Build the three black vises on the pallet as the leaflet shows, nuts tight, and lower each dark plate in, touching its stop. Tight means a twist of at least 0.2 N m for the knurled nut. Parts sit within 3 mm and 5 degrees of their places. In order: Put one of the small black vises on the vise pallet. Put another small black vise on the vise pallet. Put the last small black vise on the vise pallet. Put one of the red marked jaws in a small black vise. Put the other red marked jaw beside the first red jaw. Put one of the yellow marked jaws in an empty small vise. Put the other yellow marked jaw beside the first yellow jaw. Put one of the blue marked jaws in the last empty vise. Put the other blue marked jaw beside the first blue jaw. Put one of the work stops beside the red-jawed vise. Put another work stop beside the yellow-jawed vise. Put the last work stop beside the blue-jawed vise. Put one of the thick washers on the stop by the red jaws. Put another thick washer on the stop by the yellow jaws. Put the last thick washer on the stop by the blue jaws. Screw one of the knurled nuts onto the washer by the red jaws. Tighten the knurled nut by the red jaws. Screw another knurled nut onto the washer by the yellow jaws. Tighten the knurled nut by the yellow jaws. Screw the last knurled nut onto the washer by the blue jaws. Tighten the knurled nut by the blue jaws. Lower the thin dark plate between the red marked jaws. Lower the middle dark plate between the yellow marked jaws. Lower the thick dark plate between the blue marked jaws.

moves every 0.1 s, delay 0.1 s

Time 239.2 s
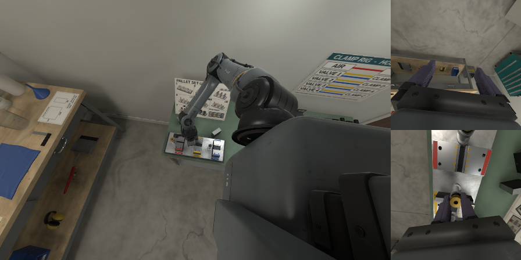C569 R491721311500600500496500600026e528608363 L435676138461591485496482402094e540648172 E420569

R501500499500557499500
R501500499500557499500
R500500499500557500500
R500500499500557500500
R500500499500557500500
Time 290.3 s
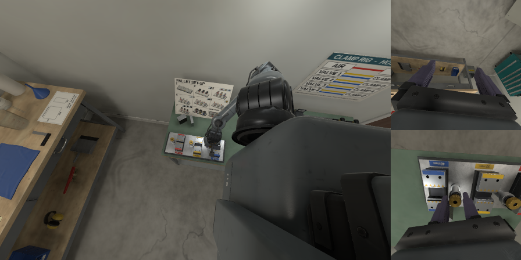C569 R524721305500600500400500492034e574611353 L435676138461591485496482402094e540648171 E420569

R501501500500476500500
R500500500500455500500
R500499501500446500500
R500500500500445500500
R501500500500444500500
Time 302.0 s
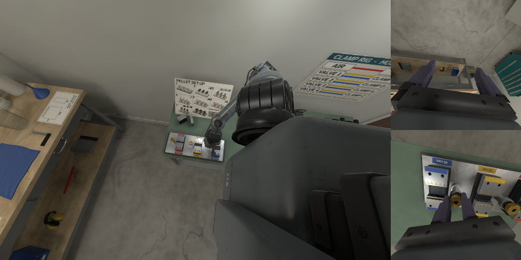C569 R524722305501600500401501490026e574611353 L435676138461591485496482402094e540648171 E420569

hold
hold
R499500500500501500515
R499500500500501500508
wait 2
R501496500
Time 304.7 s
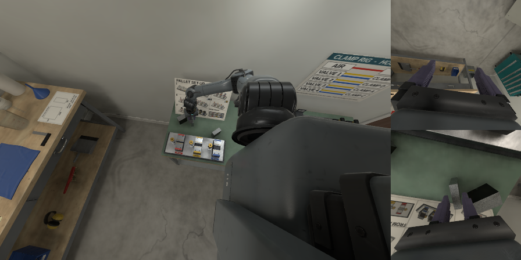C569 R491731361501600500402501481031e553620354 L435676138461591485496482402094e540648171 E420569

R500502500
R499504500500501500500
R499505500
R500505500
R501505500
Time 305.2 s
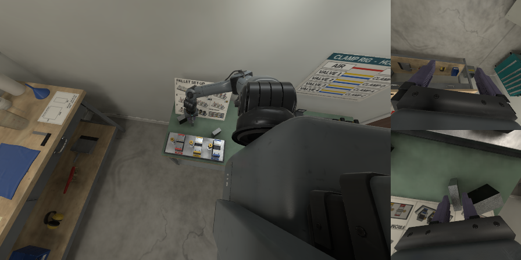C569 R491733361501600500402501481031e553621353 L435676138461591485496482402094e540648171 E420569

R500505500
R500506501
R500506500
R500505499
R500505500
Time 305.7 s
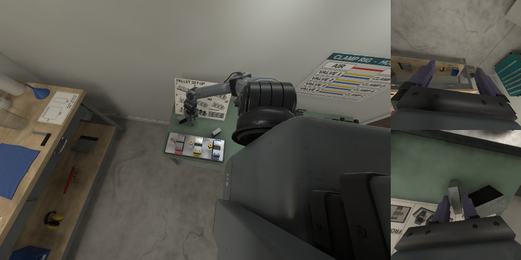C569 R491736361501600500402501481031e552623352 L435676138461591485496482402094e540648171 E420569

R500505500
R500505500
hold
hold
hold
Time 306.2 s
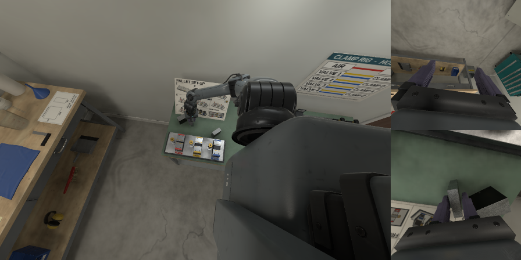C569 R491738361501600500402501481031e551624351 L435676138461591485496482402094e540648171 E420569

R500500500500500500469
hold
hold
hold
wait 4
R500496500
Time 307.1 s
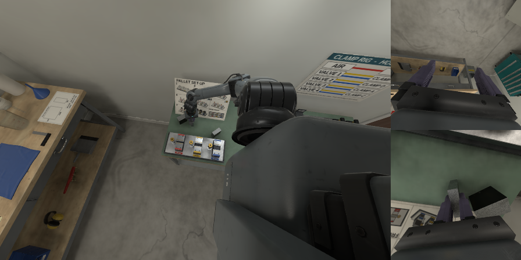C569 R491738361500600500402500481020e551624351 L435676138461591485496482402094e540648171 E420569

R500490500
R498478500500499501500
R496466497500497501500
R494458489501491500500
R491457479502481499500e500480515
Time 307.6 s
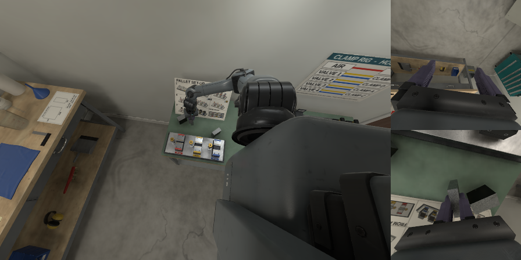C569 R490725359500600501403500475020e555617356 L435676138461591485496482402094e540648171 E420569

R487463472503474499500e493486512
R485472468503472499500e488497505
R486481465502471498500e484505499
R485486464502470498500e481509496
R484487465503470498500e478512494
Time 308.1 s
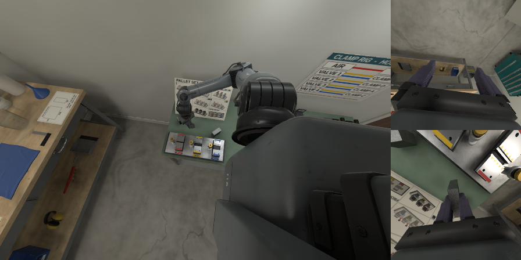C569 R483711341501600507430506429020e548616358 L435676138461591485496482402094e540648171 E420569

R485487465503471497500e471508497
R484488462502472497500e462503498
R483489460502472497500e456502496
R484495460502476497500e456506491
R485504464502484497500e460508487
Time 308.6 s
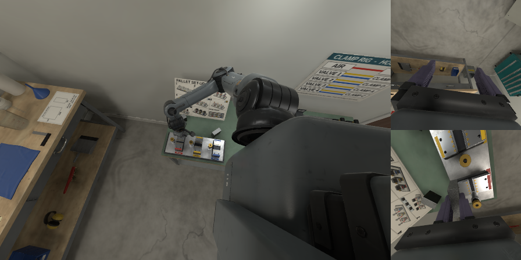C569 R475707322502599512472512405020e533619356 L435676138461591485496482402094e540648171 E420569

R489511475501491498500e471505489
R495513488e484499496
R500509497e493497501
R500503500e498498501
Re500499501
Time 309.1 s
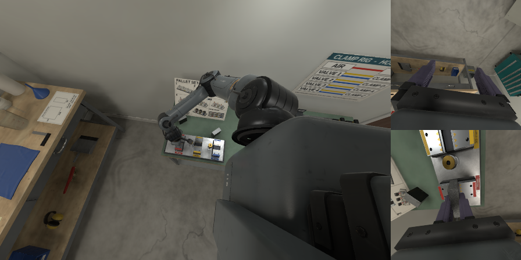C569 R471713312503599514484514402020e519620352 L435676138461591485496482402094e540648171 E420569

hold
hold
R500498501
R499500501
R498501501
R499502500
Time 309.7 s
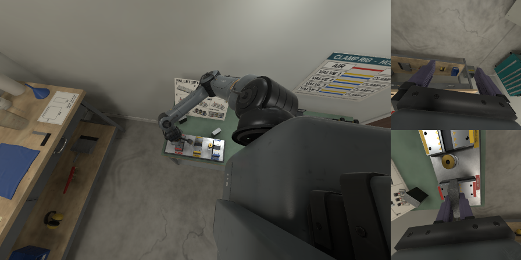C569 R471713313503599514484514402020e519621352 L435676138461591485496482402094e540648171 E420569

R499501500
R500500499499500501500
R500499500496500501500
R501499502494500501500
R500499503493500501500
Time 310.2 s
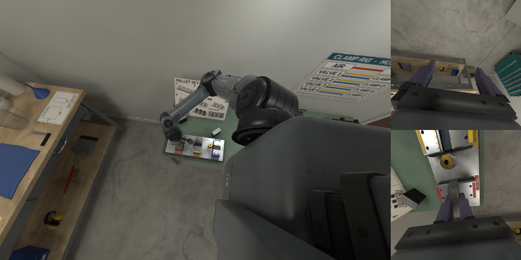C569 R471715313501600508484508402020e522620354 L435676138461591485496482402094e540648171 E420569

R500499503493500501500
R500500503494500501500
hold
R499499501
hold
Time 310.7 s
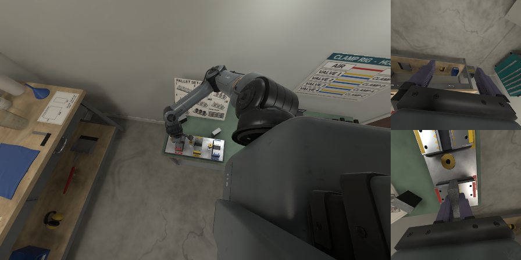C569 R471716314500600500484500401020e525617356 L435676138461591485496482402094e540648171 E420569

hold
R499499501
R498499501
R497499501
R497499501
R497499501
hold
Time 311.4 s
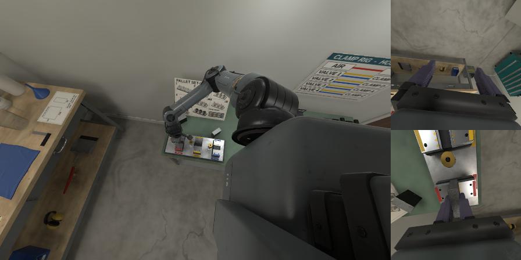C569 R470716314500600500484500401020e525617356 L435676138461591485496482402094e540648171 E420569

R498499500
hold
hold
R499498500
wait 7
R500500500500500500515
R500500500500500500508
hold
hold
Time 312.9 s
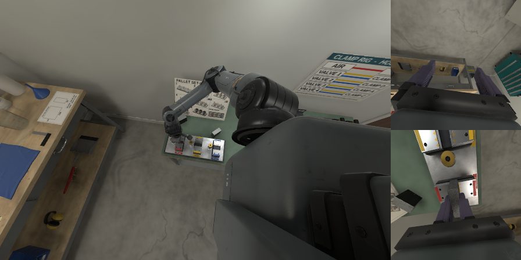C569 R470716314500600500484500401025e524618356 L435676138461591485496482402094e540648171 E420569

R500498500
R500490500
R500479501
R505464503
R515457506500500500500e506473519
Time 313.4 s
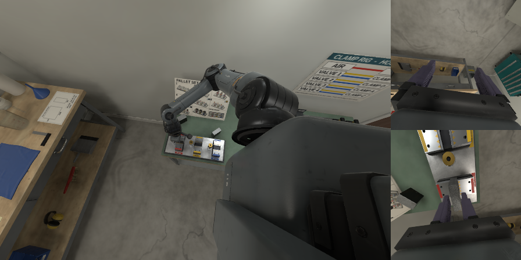C569 R471706314500600500484500401028e525614359 L435676138461591485496482402094e540648171 E420569

R535473512e520465524
R553493517500499500514e535462524
R562506518499494499500
R561511518499488499500
R559513518500480500500
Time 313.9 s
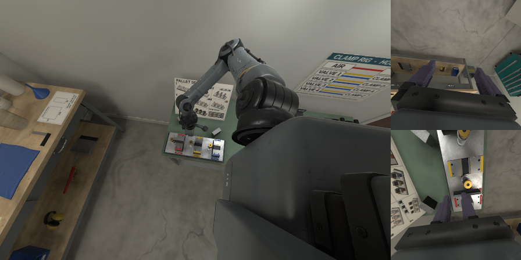C569 R498701323500600500493500400028e542593370 L435676138461591485496482402094e539648172 E420569

R559514519500472500500
R559514519499469500500
R557515518499469500500
R552521517500473501500
R544529514500478501500
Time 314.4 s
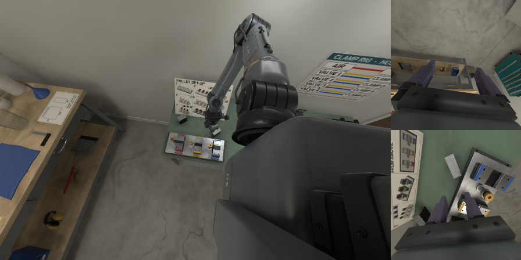C569 R530711333501600500546500411042e552579373 L435676138461591485496482402094e539648171 E420569

R531537510500487500500
R519540506500495500500
R509534502
R503524500
R500512500
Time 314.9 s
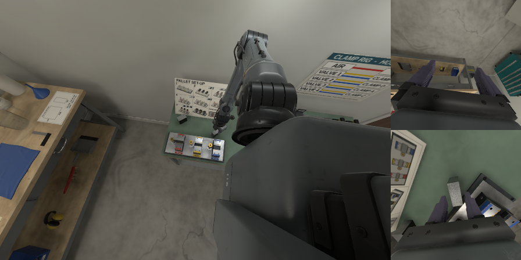C569 R540728336500600500556500417042e554589370 L435676138461591485496482402094e540648171 E420569

hold
hold
hold
hold
R499502500500499500500
R499504500
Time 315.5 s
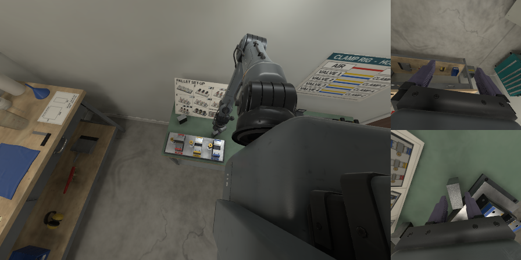C569 R539730336500600500557500418042e554592369 L435676138461591485496482402094e540648171 E420569

R500505500500499500500
R500505500
R500505500
R500505500
R500504500
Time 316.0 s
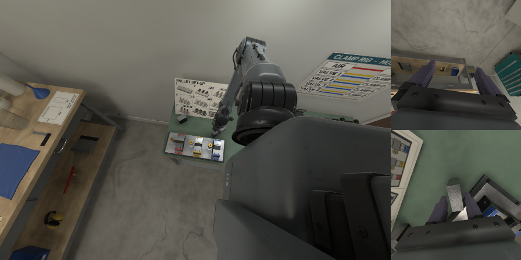C569 R539733336500600500557500418042e554595368 L435676138461591485496482402094e540648171 E420569

R500504500
R500505500
R500505500
R500505500
R500505500
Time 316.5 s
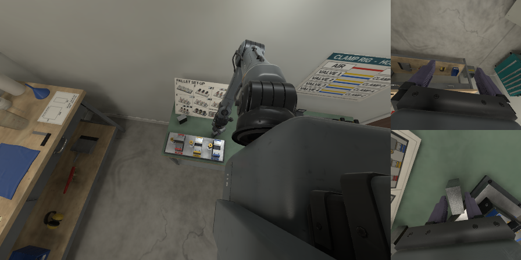C569 R539736336500600500557500418042e554597368 L435676138461591485496482402094e540648171 E420569

R500505500
R500504500
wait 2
R500500500500500500460
R500500500500500500460
R500500500500500500460
hold
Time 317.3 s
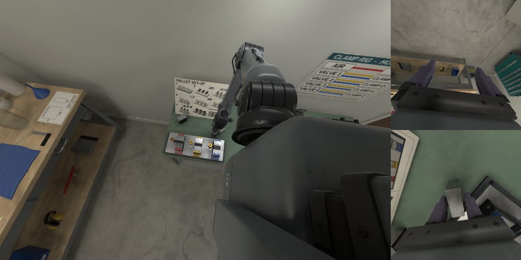C569 R539737336500600500557500418042e554599367 L435676138461591485496482402094e540648171 E420569

hold
R500500500500500500470
hold
R500495500
R500488500
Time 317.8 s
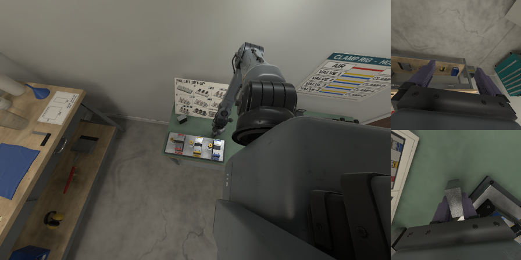C569 R539737336500600500557500418030e554598367 L435676138461591485496482402094e540648171 E420569

R498474501500502500500
R496461502501505500500
R487452501502512500500
R475452498502521500500
R463463495503527501500
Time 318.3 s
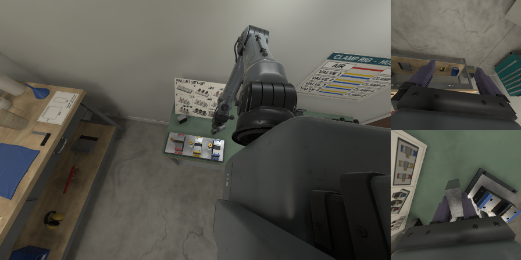C569 R534717335501600502540502409030e553583372 L435676138461591485496482402094e540648171 E420569

R457476493504530501500
R456481484503530502500
R457482474503529502500
R464482464503523501500e483535492
R471483456502513501500e479541488
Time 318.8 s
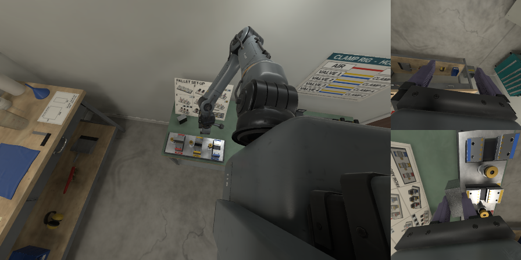C569 R512707324502600509488509401030e546593370 L435676138461591485496482402094e540648171 E420569

R480492456501505501500e480542484
R486506461e483541481
R491514474e489531484
R496515488e496517491
R500509499500500500500e500505497
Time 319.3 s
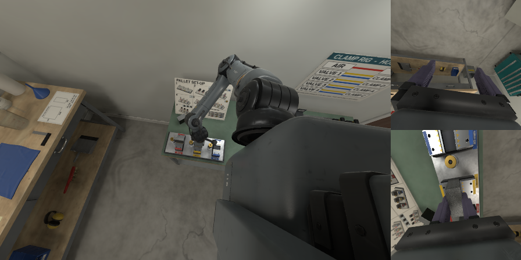C569 R505711307502600509484510402030e539611362 L435676138461591485496482402094e540648171 E420569

R501502501e501500500
Re500499501
hold
hold
R499498501
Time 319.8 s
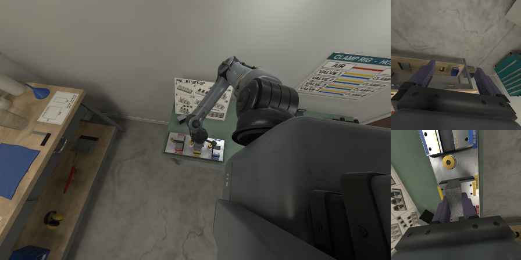C569 R505712307502600509484509402030e539611362 L435676138461591485496482402094e540648171 E420569

R497499501
R497500501
R499501500
hold
R500499499499500500500
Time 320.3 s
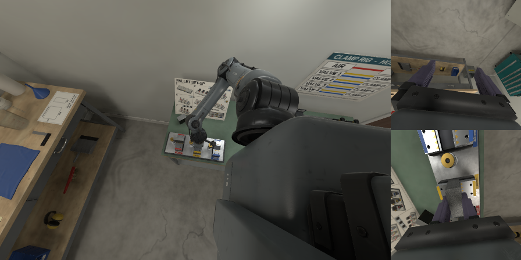C569 R504714307502600509484509402030e539612361 L435676138461591485496482402094e540648171 E420569

R499498500497500501500
R500498502496500501500
R501498502495500501500
R500499503495500501500
R500499502
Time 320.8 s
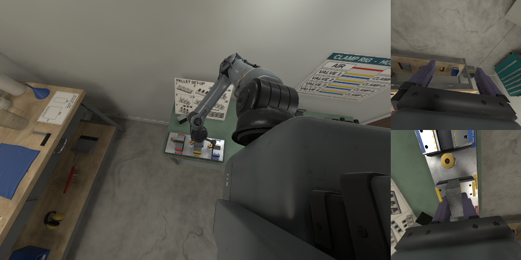C569 R504715308500600501484501401030e542608364 L435676138461591485496482402094e540648171 E420569

R500498501499500500500
R500498500
hold
hold
R499498501
R498499501
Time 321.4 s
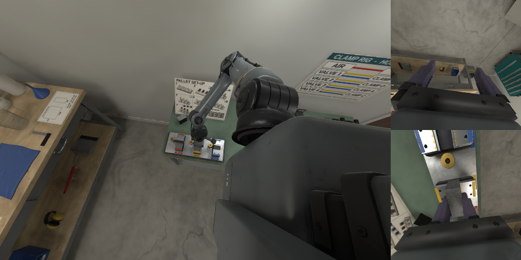C569 R504715308500600500484500401030e542607364 L435676138461591485496482402094e540648171 E420569

R496499502
hold
R497499501
R497499501
hold
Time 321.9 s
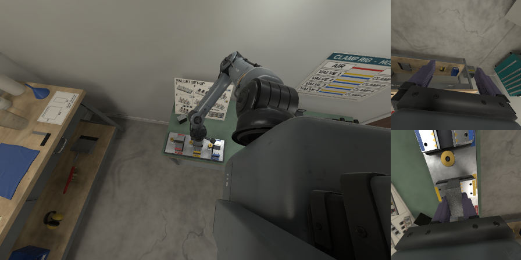C569 R503715308500600500484500401030e542608364 L435676138461591485496482402094e540648171 E420569

hold
R499496500500500500500
hold
R499497500
hold
R499500500500500501514
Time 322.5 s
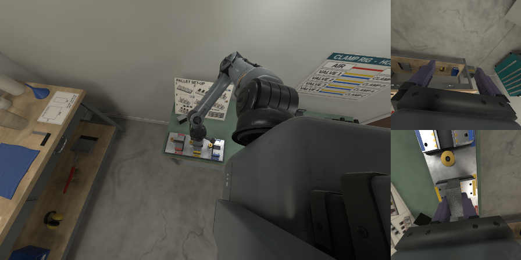C569 R504715308501600500484500401030e541608364 L435676138461591485496482402094e540648171 E420569

R499500500500500501508
R499500500500500500500
hold
hold
hold
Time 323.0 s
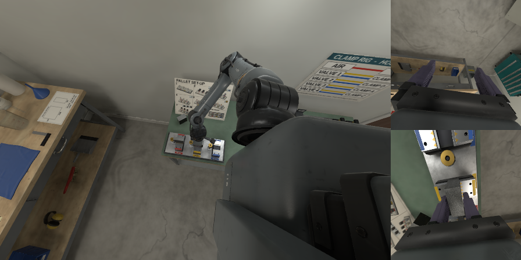C569 R503715308500600500484500401038e541608364 L435676138461591485496482402094e540648171 E420569

R501497501
R499490501
R498478501
R497464504
R492461514
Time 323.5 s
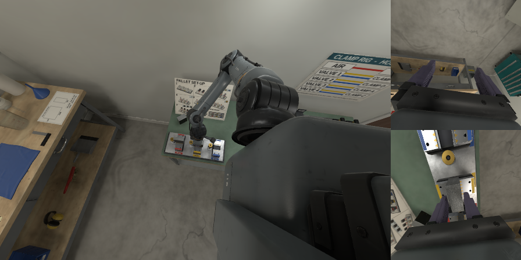C569 R503708309500600500484500401038e541603366 L435676138461591485496482402094e540648171 E420569

R483476532
R475493546500499500514
R472505551500494500500
R472511551500487500500
R472514551500479500500
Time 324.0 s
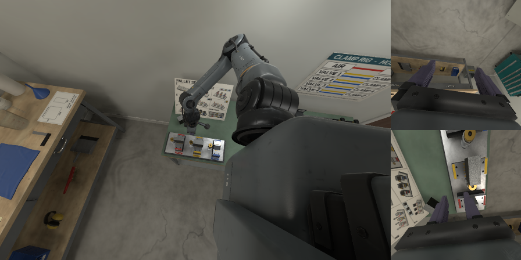C569 R491701330500600500491500400042e541593370 L435676138461591485496482402094e540648171 E420569

R472514551500474500500
R473515550500471501500
R475519547500472501500
R478525541501476500500
R482531532501482500500
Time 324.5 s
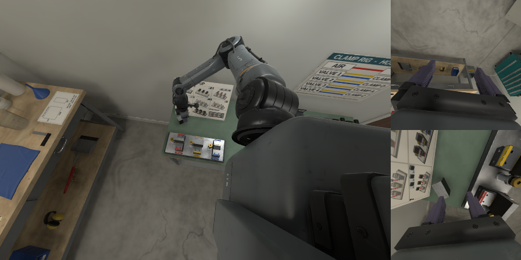C569 R477711357500600499539499408052e534599368 L435676138461591485496482402094e540648171 E420569

R488538521501491500500
R494538513501497501500
R497531504
R500520501
R500509500
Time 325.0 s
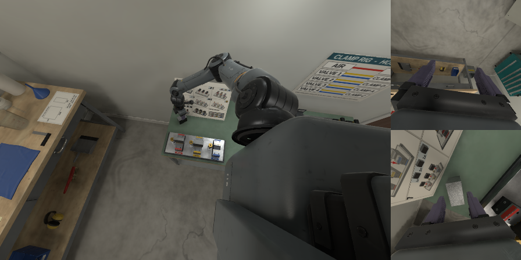C569 R472728366500600500551500414052e528609363 L435676138461591485496482402094e540648171 E420569

hold
hold
hold
R500501500
R500503500
R500504500
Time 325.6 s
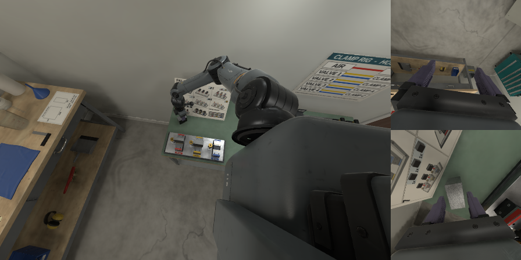C569 R472730366500600500551500414052e527611361 L435676138461591485496482402094e540648171 E420569

R500505500
R500505500
R500505499
R500505500
R500505500
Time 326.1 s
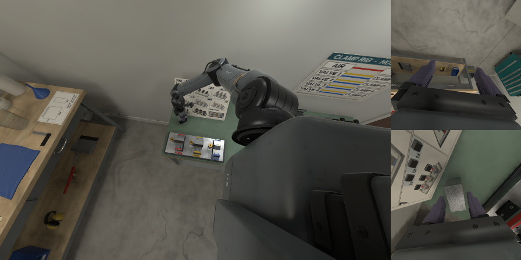C569 R472733366500600500551500414052e526612360 L435676138461591485496482402094e540648171 E420569

R499504500
R500504500
R500505500
R500505500
R500505500
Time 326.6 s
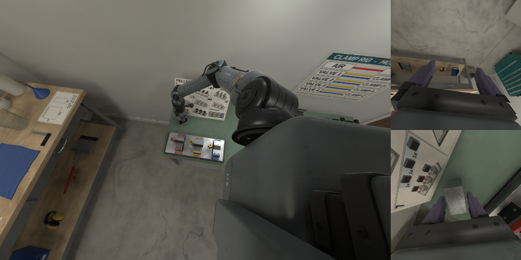C569 R472736366500600500551500414052e525614359 L435676138461591485496482402094e540648171 E420569

R500505500
R500504500
hold
hold
R500500500500500500460
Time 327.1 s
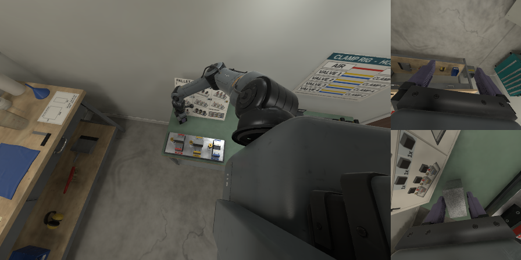C569 R472738366500600500551500414052e524615358 L435676138461591485496482402094e540648171 E420569

R500500500500500500460
R500500500500500500460
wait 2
R500500500500500500490
R500500500500500500490
R500495500500500500490e499494504
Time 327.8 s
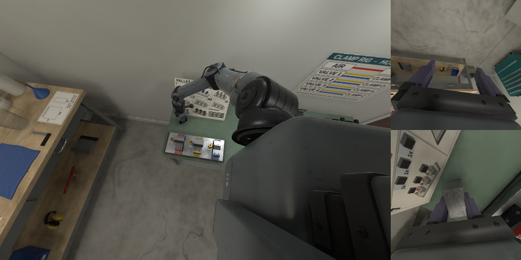C569 R472738366500600500551500414040e524615358 L435676138461591485496482402094e540648171 E420569

R500487500
R501473501
R502460502
R511451498
R521451491
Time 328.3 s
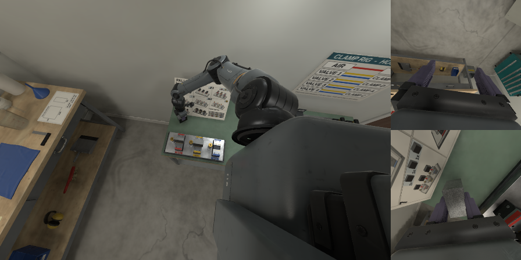C569 R473726365500600500551500414040e531604366 L435676138461591485496482402094e539648172 E420569

R532462485
R540475481
R543482477
R543483475500501499500
R541483474500505499500
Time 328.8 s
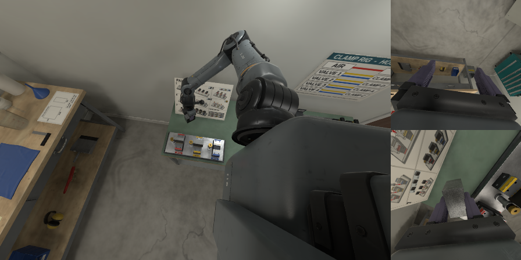C569 R491712356499600500551501414040e543590372 L435676138461591485496482402094e539648172 E420569

R541484472500510500500
R539484469501513500500
R538484467501516499500
R534484465501518500500
R533484464502518500500
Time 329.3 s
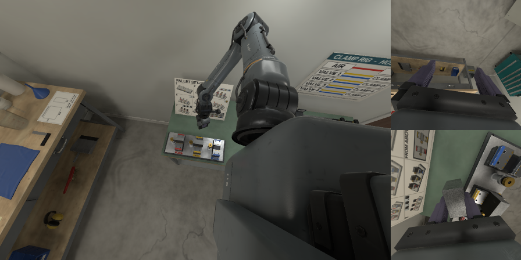C569 R515704337500600503528503404040e550577373 L435676138461591485496482402094e540648171 E420569

R531484461501518500500
R530484459501518500500
R528485458501517500500
R525487457501515500500
R521497460501512500500
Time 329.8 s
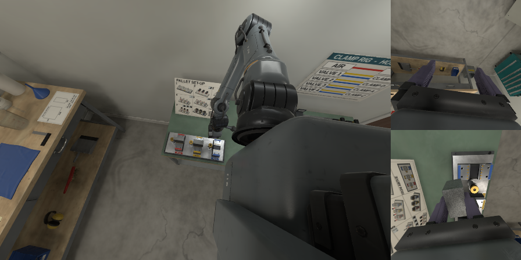C569 R532698315501600506494506400040e552583372 L435676138461591485496482402094e540648171 E420569

R518509466500508500500
R513519479500504500500
R506526493
R501523500e500518492
R500515501e496511496
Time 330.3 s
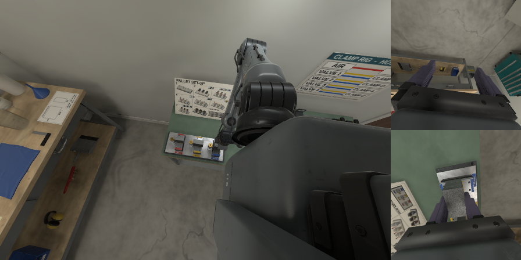C569 R538709302501600507484507402040e555598367 L435676138461591485496482402094e540648171 E420569

R500505500e498505497
R500498501e500500499
hold
hold
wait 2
R500496501
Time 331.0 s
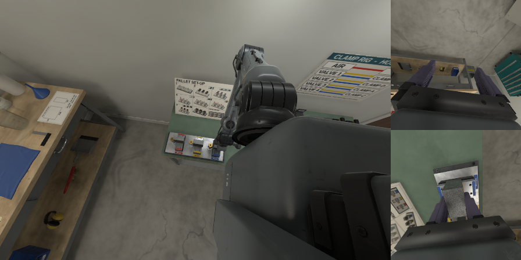C569 R538712302501600507484507402040e555600366 L435676138461591485496482402094e540648171 E420569

R499498501
R498499502
R498500501
R500499500
R500497499499500500500
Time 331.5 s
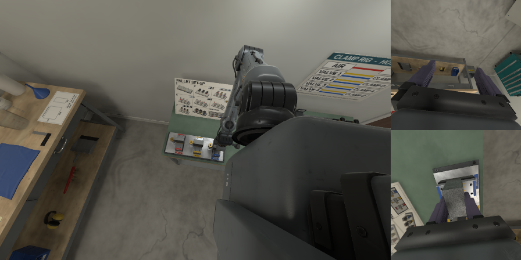C569 R537714302501600507484507402040e555601366 L435676138461591485496482402094e540648171 E420569

R500496499
R500497501498500501500
R501497501496500501500
R501497502496500500500
R500498502497500500500
